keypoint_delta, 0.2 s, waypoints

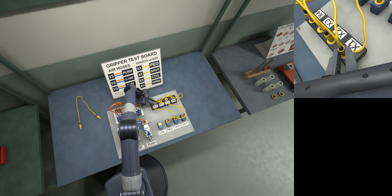R 84 1025 398, 74 66 -13, -17 0 -99, 12. Base. Camera 1086, 3 92 39, 100 -3 0

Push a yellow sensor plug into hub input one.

R501501500500502511496502488 B500500500
